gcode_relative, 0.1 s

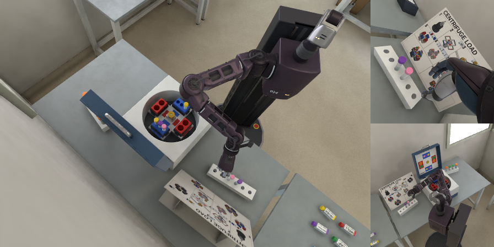R 487 -186 913, 0 -1 -100, 100 0 0, 40, tips 12 13 105, 19 65 106, 5 66 105, -9 34 56, -18 33 50. Base. Camera 747 -423 1932, -39 2 -92, -18 98 10

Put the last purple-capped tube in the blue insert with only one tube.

G91 G1 X7.1 Y17.4 Z-5.2 A0.0 B0.0 C0.0 S40.5
